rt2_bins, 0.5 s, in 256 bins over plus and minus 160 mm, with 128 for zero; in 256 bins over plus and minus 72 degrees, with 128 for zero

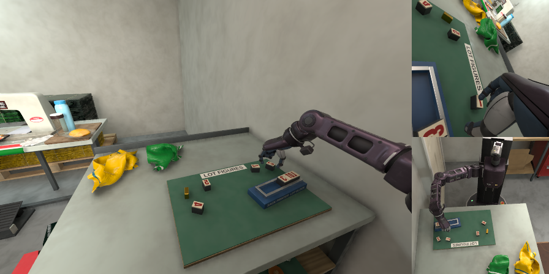R 580 -331 86, 12 -11 -99, 66 75 0, 27, tips 12 12 104, 12 67 105, 6 37 62, -8 34 55, -18 33 49. Base. Camera 142 -19 405, 90 -16 -40, -18 -98 0

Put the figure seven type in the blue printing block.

0 163 142 125 111 106 175 166 128 128 128 128 128 128 128 128 128 128 128 128 129 128 129 128 128 128
